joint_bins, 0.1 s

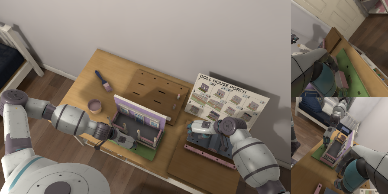R joints 109 79 -110 113 120 -57 -62, 514 -341 265, 0 0 -100, 12 99 0, 19, tips 21 39 153, 33 78 155, 9 77 154. L joints 76 49 -108 128 32 -33 -1, 421 13 58, 36 -6 -93, 9 100 -3, 33, tips 21 -21 153, 22 -94 154, 9 -56 79. Torso joints 554. Base. Camera 79 -209 1441, 42 15 -89, 32 -95 0

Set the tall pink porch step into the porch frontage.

128 128 128 128 128 128 128 40 128 128 128 128 128 128 128 128 128 129 128 127 127 129 130 126 38 128 128 128 128 128 128 128 128 128 128 128 128 128
